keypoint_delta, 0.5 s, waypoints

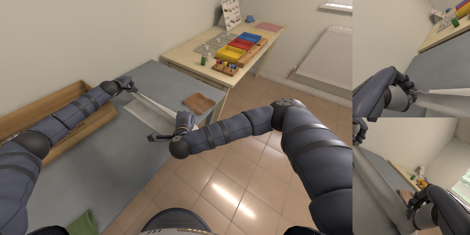R 25 507 393, 7 87 49, 13 -49 86, 0, tips 16 46 121, 21 57 125, 4 56 124, -12 54 122, -27 56 109. L -256 507 633, 3 92 39, -7 39 -92, 0, tips 16 -44 122, 21 -56 125, 4 -55 124, -13 -52 122, -28 -54 109. Base. Head 0 50. Camera 604, 0 77 64, 100 0 0

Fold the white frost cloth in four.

R540454539502496508502494507t501507497i499493498m500499499r500500500l500500500 L532455536512492519517488517t501489495i499508497m500502499r500500500l500500500 B500500500
